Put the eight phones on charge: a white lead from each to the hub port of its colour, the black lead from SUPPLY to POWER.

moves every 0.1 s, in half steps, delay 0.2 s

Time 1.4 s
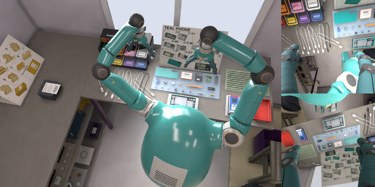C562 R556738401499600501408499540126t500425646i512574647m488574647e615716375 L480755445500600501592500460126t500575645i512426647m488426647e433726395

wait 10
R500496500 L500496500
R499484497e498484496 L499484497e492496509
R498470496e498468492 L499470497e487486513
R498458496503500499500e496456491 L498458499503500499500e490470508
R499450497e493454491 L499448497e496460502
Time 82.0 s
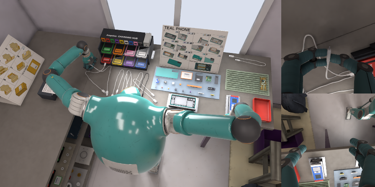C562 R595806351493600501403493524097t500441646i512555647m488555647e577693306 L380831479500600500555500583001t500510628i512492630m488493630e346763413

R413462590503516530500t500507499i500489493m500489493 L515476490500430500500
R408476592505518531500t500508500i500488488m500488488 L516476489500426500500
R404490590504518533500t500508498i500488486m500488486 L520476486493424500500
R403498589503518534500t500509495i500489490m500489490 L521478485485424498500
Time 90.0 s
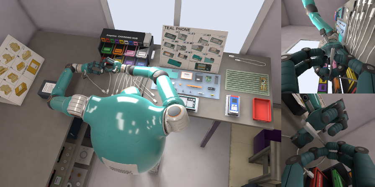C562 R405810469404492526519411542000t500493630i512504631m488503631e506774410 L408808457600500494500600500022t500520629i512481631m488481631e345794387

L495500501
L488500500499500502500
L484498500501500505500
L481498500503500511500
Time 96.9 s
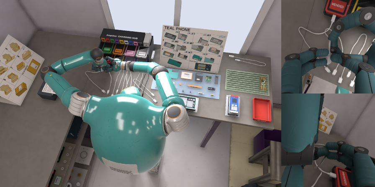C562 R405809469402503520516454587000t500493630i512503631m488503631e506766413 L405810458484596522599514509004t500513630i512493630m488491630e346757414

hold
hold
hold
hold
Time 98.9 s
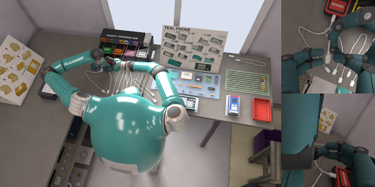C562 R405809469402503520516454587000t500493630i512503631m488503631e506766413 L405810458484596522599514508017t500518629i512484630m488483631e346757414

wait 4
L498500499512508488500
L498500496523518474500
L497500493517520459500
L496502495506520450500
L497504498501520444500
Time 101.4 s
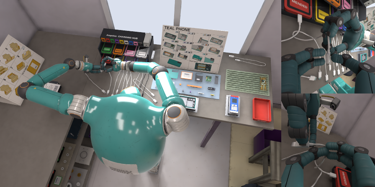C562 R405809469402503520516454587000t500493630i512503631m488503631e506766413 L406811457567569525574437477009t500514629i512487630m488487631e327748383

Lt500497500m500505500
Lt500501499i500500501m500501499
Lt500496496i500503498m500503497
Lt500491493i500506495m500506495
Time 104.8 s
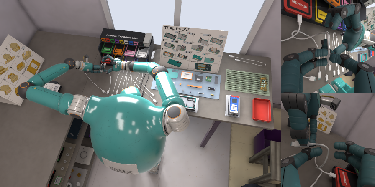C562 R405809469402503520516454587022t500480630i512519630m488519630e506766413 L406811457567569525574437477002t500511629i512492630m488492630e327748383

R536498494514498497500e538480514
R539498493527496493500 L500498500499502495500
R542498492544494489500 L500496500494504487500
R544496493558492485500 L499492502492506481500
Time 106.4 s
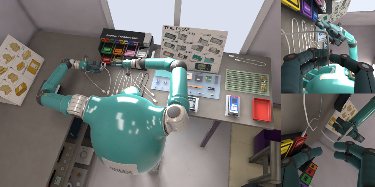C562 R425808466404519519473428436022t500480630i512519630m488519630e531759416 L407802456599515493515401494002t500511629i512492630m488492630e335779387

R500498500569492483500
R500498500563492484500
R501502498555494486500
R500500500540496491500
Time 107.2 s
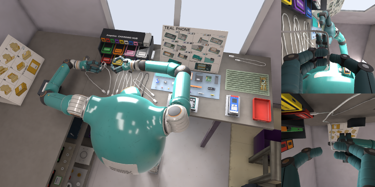C562 R424808466406521526473500404022t500480630i512519630m488519630e537768413 L408801455599506489506400498002t500511629i512492630m488492630e338783389

R486506501499498509500e481514500
R468510502499494521500
R452514506499490530500
R447512510501490533500
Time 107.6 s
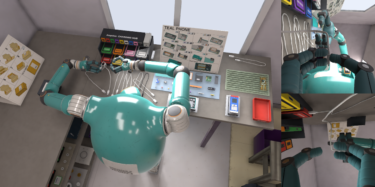C562 R422809466405516525474499403022t500480630i512519630m488519630e536768413 L408801455599507489506400498002t500511629i512492630m488492630e338783389

R455508506500492523500
R468502502
R486498503
R496500502500502500500
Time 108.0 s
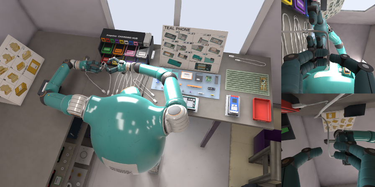C562 R412811468402498518482495402022t500480630i512519630m488519630e518779410 L408801456599507490506400498002t500511629i512492630m488492630e338783389

hold
hold
Rt500506500i500496500m500496500
R503500499t500507500i500495500m500495500
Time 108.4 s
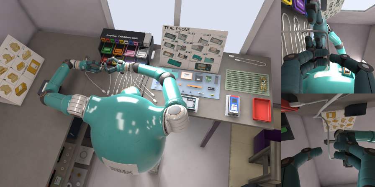C562 R411810468402498519481495402022t500480630i512519630m488519630e516779409 L408801455599507490506400498002t500511629i512492630m488492630e338783389

hold
Rt500504500i500495500m500495500
Ri500495500m500495500
Rt500502500i500495500m500495500
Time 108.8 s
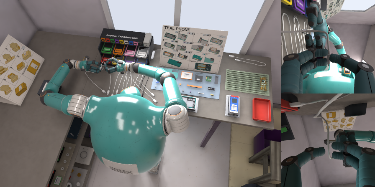C562 R411810468402498519481494402012t500486630i512515630m488515630e516779410 L408801455599507490506400498002t500511629i512492630m488492630e338783389

Rt500503500i500495500m500495500
Rt500504499i500495500m500495500
Rt500504499i500495500m500495500
Rt500504500i500495500m500495500
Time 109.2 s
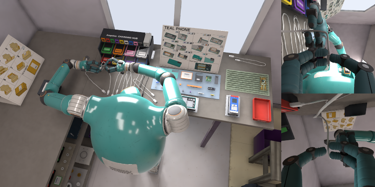C562 R411810468402498519481494402004t500489630i512509630m488509631e516779410 L408801455599506490506400498002t500511629i512492630m488492630e338783389

Rt500504500i500495500m500495500
Rt500505500i500495500m500494500
Rt500501499i500499499m500498499
Rt500504497i500497498m500496497
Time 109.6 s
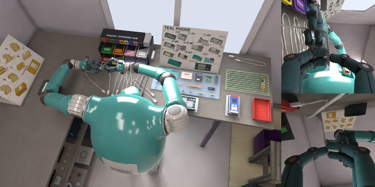C562 R411810468402498519481495402000t500491631i512505632m488506632e516779410 L408801455599507490506400498002t500511629i512492630m488492630e338783389

Rt500506495i500495496m500494496
Rt500508495i500494497
Ri500494497
hold
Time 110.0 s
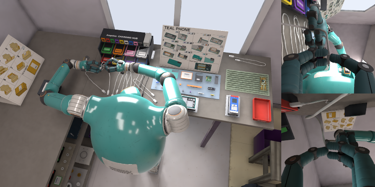C562 R411810468402498519481495402000t500492630i512505631m488504631e516779410 L408801455599507490506400498002t500511629i512491630m488492630e338783389

hold
hold
Li500507497m500507497
Lt500495497i500503498m500503498
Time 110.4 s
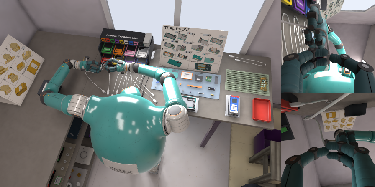C562 R411810468402498519481495402000t500492630i512504631m488504631e516779410 L408801456599506489506400498002t500511629i512491630m488492630e338783389

Lt500503500i500495500m500495500
Lt500509500i500490500m500489500
Lt500511501i500489501m500488501
Rm500495497 Li500491501
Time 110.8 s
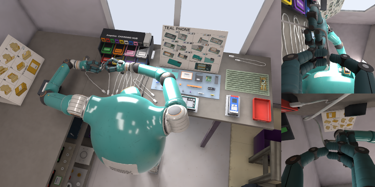C562 R411810468402498519481495402000t500492630i512504631m488504631e516779410 L408801455599506489506400498005t500512629i512490630m488490630e338783389

Lt500504500i500496500
Lt500501500m500499500
hold
hold
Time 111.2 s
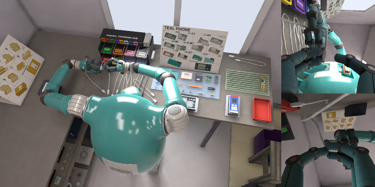C562 R411810468402498519481495402000t500493630i512504631m488504631e516779410 L408801455599506489506400498024t500521629i512480631m488480631e338783389

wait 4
L498500499
L493500500
L486498501501500503500
L480496502502500515500
L477496503502500527500
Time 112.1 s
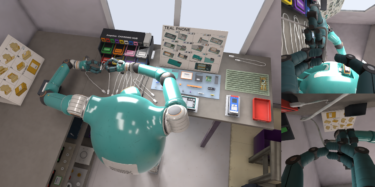C562 R411810468402498519481495402000t500493630i512504631m488504631e516779410 L407801455599507489506400498024t500521630i512480630m488480631e338783389

L477492503502500539500
L477486503504500544500
Rt500506496 L480478502505500550500
L485474502505500554500e481396505
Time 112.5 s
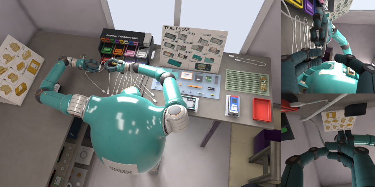C562 R411810468402498519481495402000t500493630i512504631m488504631e516779410 L402800456596525490525403496024t500521630i512480630m488480631e334774389

L492468502506498557500
L500464500505500559500
L507466500504500560500
L511466502506500560500
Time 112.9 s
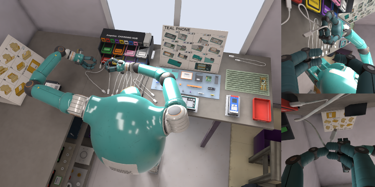C562 R411810468402498519481495402000t500493630i512504631m488504631e516779409 L399795456579561493561421493024t500521630i512480630m488480631e330752390

L516472500506500557500
L522478502504500556500
L526488504504500551500
L529498506505500547500
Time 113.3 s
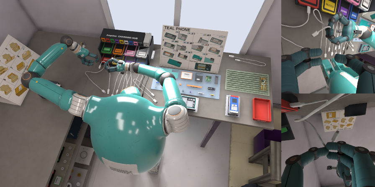C562 R411810468402498519481495402000t500493630i512504631m488504631e516779409 L400789456544590496589456490024t500521630i512480630m488480631e333741397

L526504504503500541500
L521504503503500534500
R500500500 L513502501504500521500
hold
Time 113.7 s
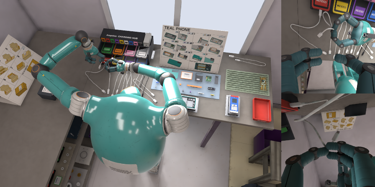C562 R411811468402498519481494402000t500493630i512504631m488504631e516779409 L405788457509600499599491490024t500521630i512480630m488480631e343744411

hold
hold
hold
L497502501t500498500m500501500
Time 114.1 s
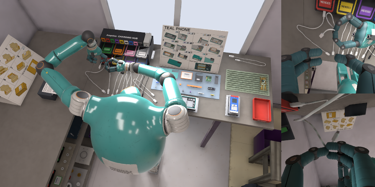C562 R411810468402498519481495402000t500493630i512504631m488504631e516779409 L406789457500600501600500490024t500521630i512480630m488480631e346745415

L487514502i500501500
L476530504t500495498i500503499m500503499
L469542505507506500500t500499500i500501500m500501500
L468544507515512498500t500496498i500503499m500503499
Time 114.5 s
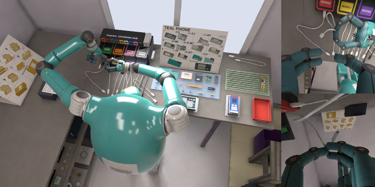C562 R411811468402498519481495402000t500493630i512504631m488504631e516779409 L405790458500600501600500490023t500520630i512480630m488481631e345745415

L476534504525518494500t500502501i500499501m500500501
L486522501533524492500t500499500i500502500m500502500
L491516499536526491500t500502501i500500501m500499500
L493514500534526490500
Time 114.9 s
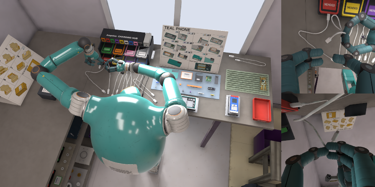C562 R411811468402498519481494402000t500493630i512504631m488504631e516779409 L399799459503599511598499482018t500517628i512482630m488483630e339745407

L493514500533526487500m500499500
L493514500533526485500
L493514500532526482500
L496514502533526480500
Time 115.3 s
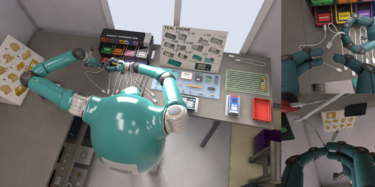C562 R411811468402498519481494402000t500493630i512504631m488504631e516779409 L397802460514593535593500462020t500519629i512482631m488482630e332737393

L498516503531526479500
L501516503529526478500
L502516504527524479500
L503514507524522479500
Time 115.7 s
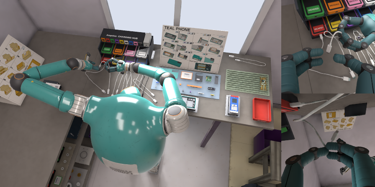C562 R411810468402498519481495402000t500493630i512504631m488504631e516779409 L397805461535579551583499444020t500519629i512482631m488482630e330726383

L502510508516514484500e497510505
L503508507511510490500e499506509
Re500496500 L505506503506508494500e503500511
hold
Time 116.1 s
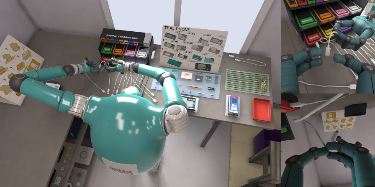C562 R411811468402498519481495402000t500493630i512504631m488504631e516779410 L398808462553564556573499432020t500519629i512482631m488482630e330726382

L502496501
hold
hold
L500500500500500500500
